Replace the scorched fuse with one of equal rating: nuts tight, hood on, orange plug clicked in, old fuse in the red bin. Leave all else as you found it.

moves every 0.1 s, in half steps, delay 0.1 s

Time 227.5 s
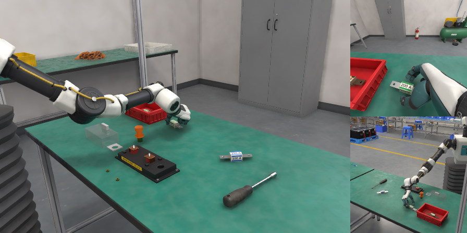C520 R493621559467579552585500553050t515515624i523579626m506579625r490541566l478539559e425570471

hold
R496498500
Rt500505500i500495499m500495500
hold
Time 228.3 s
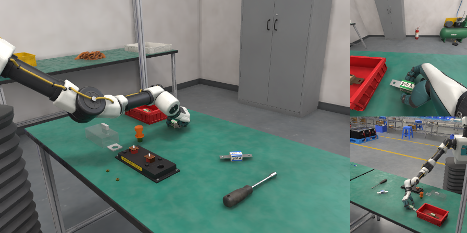C520 R493623560468579552585499553038t515521624i523572625m507575625r490541566l478539559e424570473

Rt500503500i500496500m499495500
Rt500504500i500496500m499495500
Ri500496500m499494500
Rt500504500i500496500
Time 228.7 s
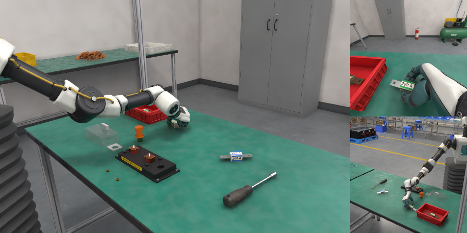C520 R493623560468579552585499553030t515524624i523567625m507572626r490541566l478539559e424570473

Rt500504500i500495500m500494499
Rt500504500i500498500m500493499
Rt500499500i500501500
Rm500495500
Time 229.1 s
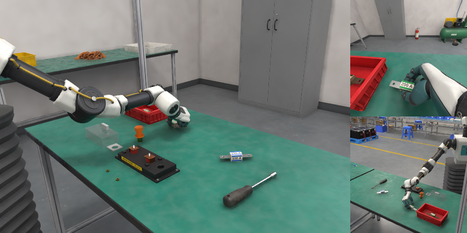C520 R493623560468579552585499553024t515527624i524565626m507566625r490541566l478539559e424570473

Rt500504499i500496499m500498499
Rt501511497i499493498m499495498r500500498l500501498
Rt501517496i499490498m499493497r500500497l501500497
Rt501517495i499490497m499492497l501501497
Rr500500497l501501497
Rr500500497
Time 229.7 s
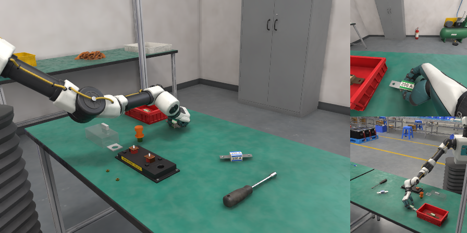C520 R493623560468579552585499553021t515529624i524564626m507566625r490541563l479539557e424570473

Rl500500498
Rr500500497l500500498
hold
R497494497r500501497l500501498
R497476497
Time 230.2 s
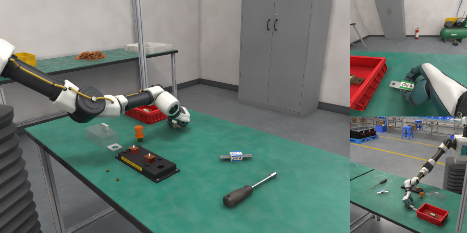C520 R493623560468579552585499553021t515529624i524564625m507566625r490541559l479540553e424570473

R495452498t502513497i498492498m500493498r500501498l500501498
R489426500500494500500t502511497i498493498m500495498r500501498
R480412504500486500500t502512497m500494498l500501499
R460406513500480500500t502514497i499492498r500501499
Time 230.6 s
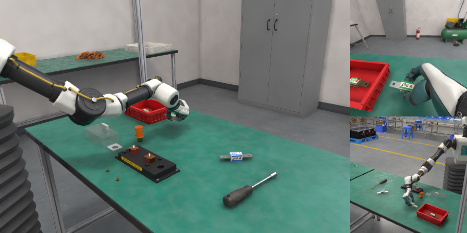C520 R491613560466579551583500556021t515528624i523564625m507565625r490542556l478541551e425570469

R436418519500476500500t502516496i499491498m499493498
R414450523501474502500t502517495i499491497
R399476528501474502500i499490497m499493497
R391492531501476502500
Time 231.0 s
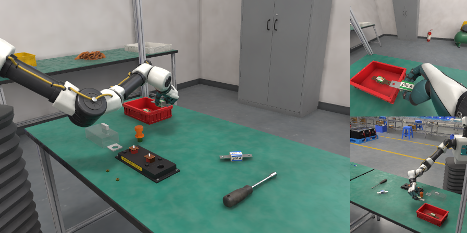C520 R476599565457579544572500569021t515528624i524564625m506565625r490543556l478542551e427570465

R391494531500476500500
R399496528500478500500
R411494527500480500500
R434494519501486502500
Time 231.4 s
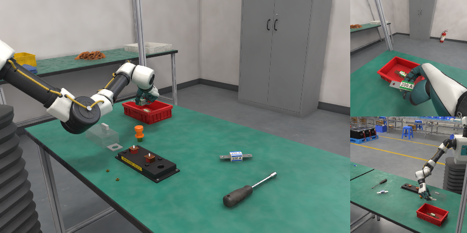C520 R454599571451579536559500580021t515528624i524564625m506565625r490543556l478542551e421576466

R459494511503490501500
R479496502
hold
hold
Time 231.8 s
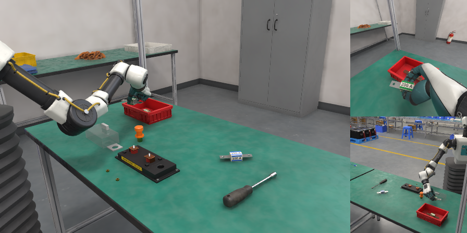C520 R446599573448579534554500584021t515528624i524564625m506565625r490543556l478542551e417579468

hold
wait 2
B495498496
B486495490
R499494494500500500500 B475492483
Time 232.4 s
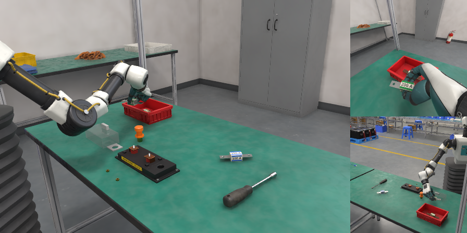C520 R447599572449579534555500583021t515528624i524564625m506565625r490543556l478542551e417579467

B466490478
B458487472
B453485468
B449484465
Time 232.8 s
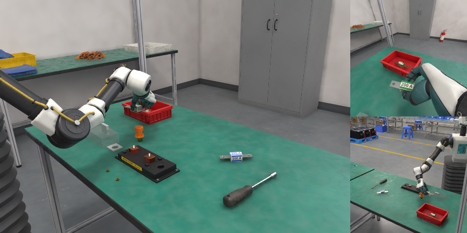C520 R455599544451579538561500579021t515528624i524564625m506565625r490543556l478542551e418579445

B449484465
B450485466
B454486468
R495496504 B458487471
